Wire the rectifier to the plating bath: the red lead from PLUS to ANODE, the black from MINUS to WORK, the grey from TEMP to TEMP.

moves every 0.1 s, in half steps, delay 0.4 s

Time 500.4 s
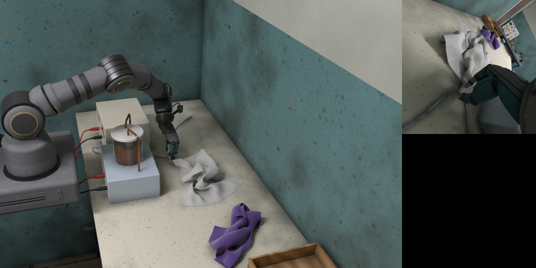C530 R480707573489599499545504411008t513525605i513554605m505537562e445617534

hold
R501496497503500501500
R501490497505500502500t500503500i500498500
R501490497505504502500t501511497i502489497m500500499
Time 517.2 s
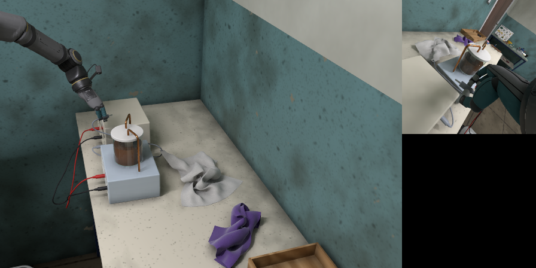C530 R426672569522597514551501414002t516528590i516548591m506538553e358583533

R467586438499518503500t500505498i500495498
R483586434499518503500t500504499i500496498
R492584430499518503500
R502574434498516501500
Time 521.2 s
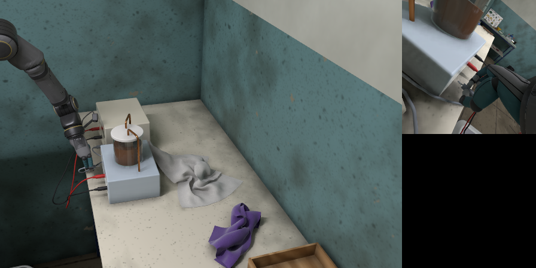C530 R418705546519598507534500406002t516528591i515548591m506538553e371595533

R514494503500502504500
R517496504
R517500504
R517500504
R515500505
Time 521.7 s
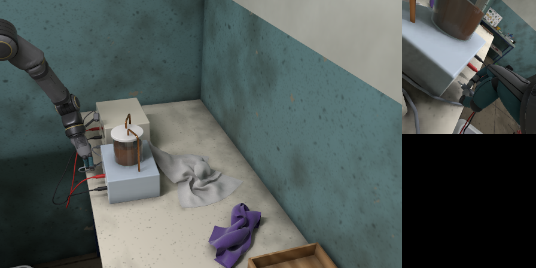C530 R419705547517598506533500406002t516528591i515548591m506538553e371595533

hold
Rt501505498
Rt501506497i501495497
Rt501507497i501494497
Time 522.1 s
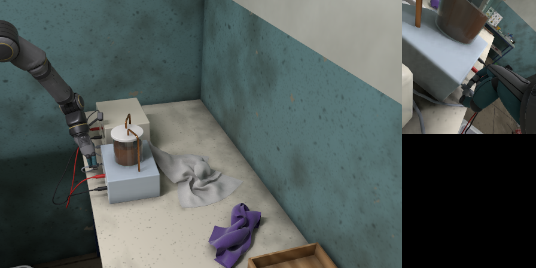C530 R421704547516599506533500405002t516528591i515548591m506538553e372596533

Rt501508496i501493496m500500499
Rt502509496i502492495
R497500499
R487500495
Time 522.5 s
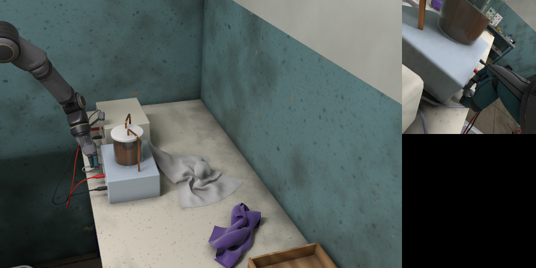C530 R422704548516598506533500405002t515528590i515548592m506538553e372597533

R471500488501500497500e492488492
R454502483503502492500t500508496e485482491
R448502481504502490500t500507497i500493496
R454504483505502491500t500504499i499496498
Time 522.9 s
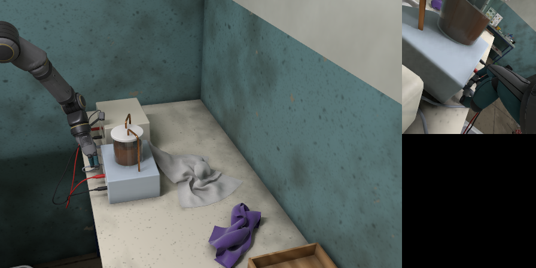C530 R422704548516598506533500405002t515529590i516548591m506538552e372597533

R467502488t500503499
R482502493501502497500m500500501
Rt500504498
hold
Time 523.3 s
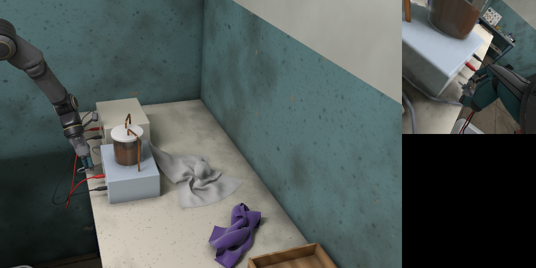C530 R418705546519598507532500405001t516529590i517548591m506538552e370594532

hold
hold
hold
hold
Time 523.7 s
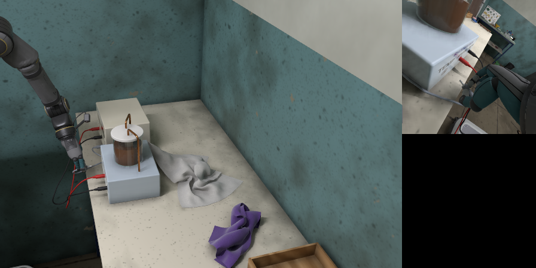C530 R413705544522597508531501405002t516528591i515548592m506538553e369593531

hold
R507500501501496502500
R514500503499492503500
R524500505498484505500
R532500508494480507500
R532500508496480506500
R527500508496484506500
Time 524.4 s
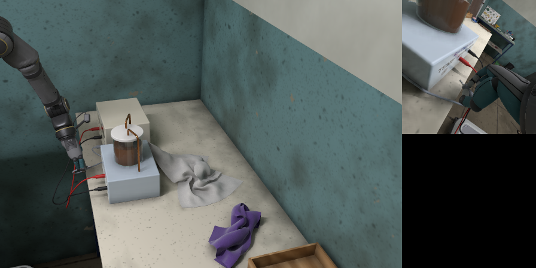C530 R413705544522597508531501405002t516528591i515548592m506538553e369593532

R520500507
R515500505499494503500
R510500502
hold
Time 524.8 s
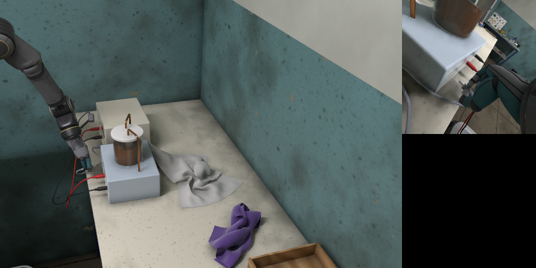C530 R417705546518598508541500409002t516528591i515548592m506538553e370594531

hold
hold
R503496501500504500500
R503494501500506500500
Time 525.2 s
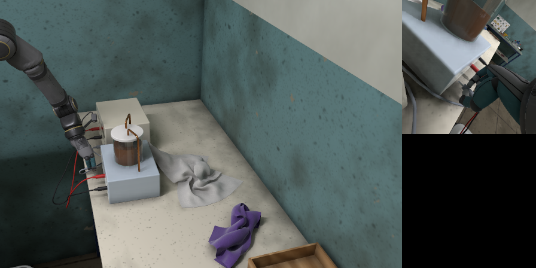C530 R419705546516598508544500410002t516528591i515548592m506538553e370595531

R505494502499508503500
R508494503499508503500
R512496502
R514496503
R514496503
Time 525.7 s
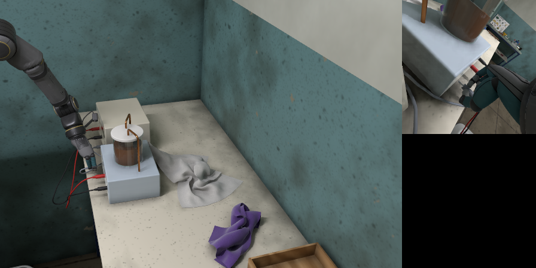C530 R420705547516598507543500410002t516528591i515548592m506538553e371595531

R512496503t499504497
hold
Rt500506497
Ri501495497
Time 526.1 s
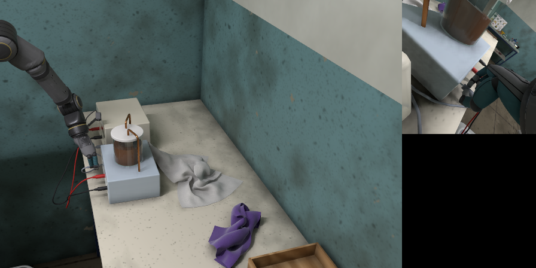C530 R421704547515599506540500408002t516528591i515548592m506538553e371595532

Rt501507497i501494497
Rt502508496i502493496m500500499
Rt502509496i502492496
R503500501501500497500t503514493i503488492
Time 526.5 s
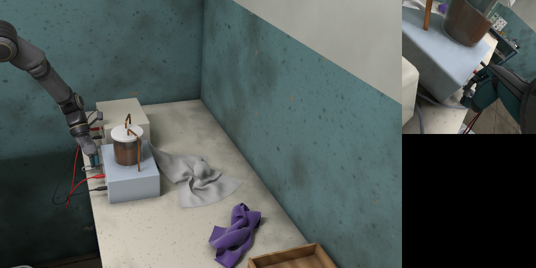C530 R422704547515599506540500408002t514528590i515548592m506538553e371596532

R505500502503500492500t503516491i503485490
R508500503507500486500t503517490i503484489
R512500503510500476500
R515498505512500473500
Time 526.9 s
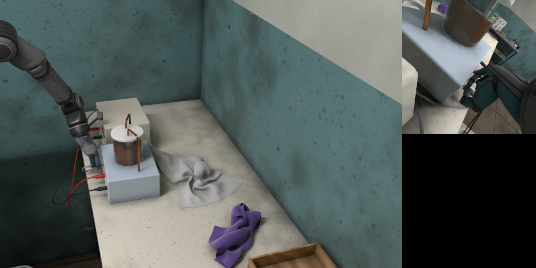C530 R422704547515599506540500408001t514529590i516548592m506538553e371596532

R515498505512498471500
R517496504511498476500
R517496504509498481500
R515496505505500487500
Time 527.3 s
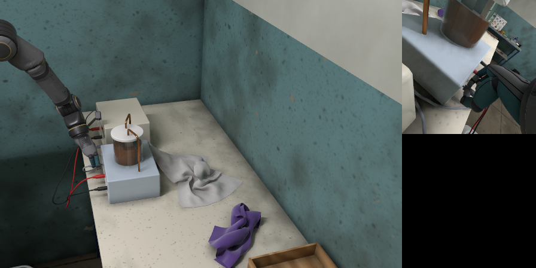C530 R423704548523597510539500408001t514529590i515548592m506538552e371595532

R515496505503500492500
R512496503
hold
hold
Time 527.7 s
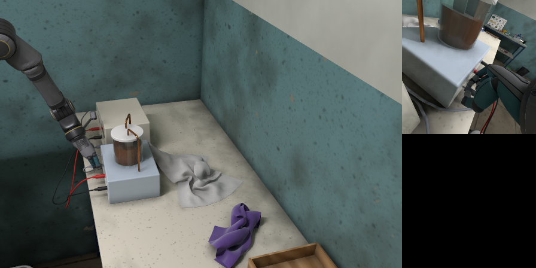C530 R424704548534593515540500408001t512529590i515548592m506538552e370595533

Rt507517490
Rt506513493i503487492
R507496501t502505498i501495498
R502496499t500499500i500501500
hold
R497500497t500498500i500502500
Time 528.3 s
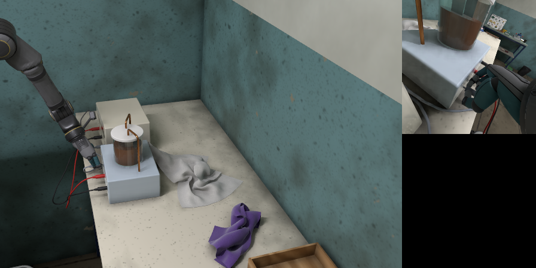C530 R425704548537592516540500408001t511529590i515548592m506538552e370595533

R484502494t500498500i500503500
R469504489t499495501i499504500
R460506487t499495500
R455508486t500498500i499503500m500500502
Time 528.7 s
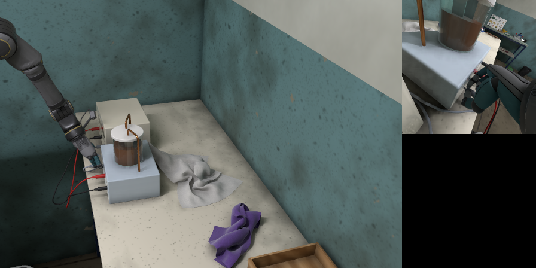C530 R425703548537591516540500408003t511528590i515549592m506538552e370594533

R467506490t502501499m500499505
Rt503502500i500501499m500499507
Rt503501500m500499506
Rt503502500i501496499m500500506
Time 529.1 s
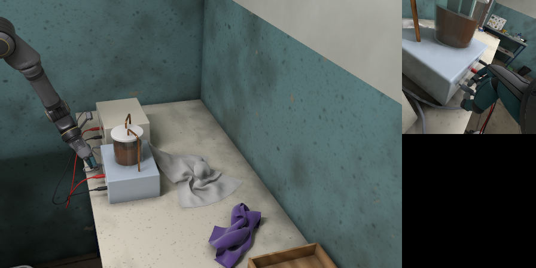C530 R422704547537591516540500408009t511524591i515553592m506538552e369593533

Rt502504500i501495500
Rt501504500
Ri500495500
Rt500502500i500495500
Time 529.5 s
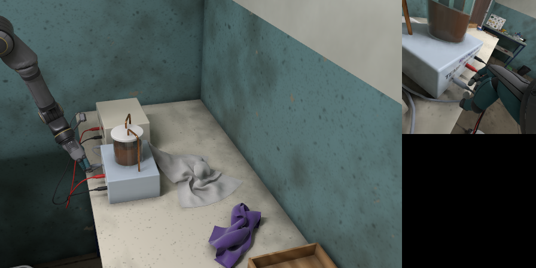C530 R417705546537591516540500408008t513525590i515554592m506536559e369593533

hold
Rt500503500i501495500
Rt500499500i500499500
Rt500503498i501496498m500500499
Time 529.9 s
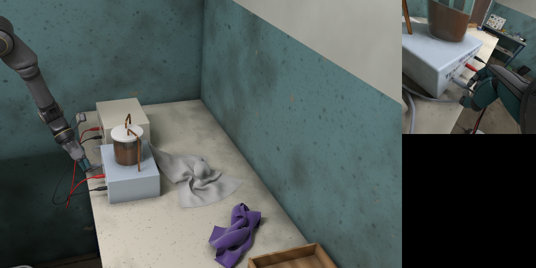C530 R417705546537591516540500408002t515528590i515549592m506536563e369593533

Rt500507497i501493496m500500497
Rt501509496i502491495
R503500501t501509496m500500497
R507500501m500500497
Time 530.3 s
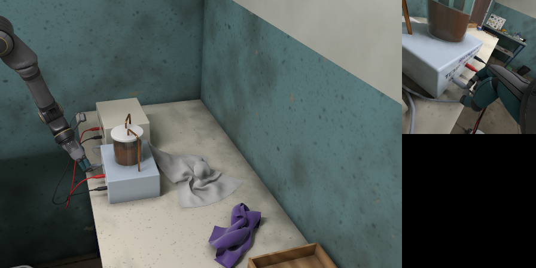C530 R417705546537591516540500408000t515529591i516545592m506536563e369593533

R512500503t501509496
R515500505i502491495m500500497
R520498507
R523498508m500500497
R523498508
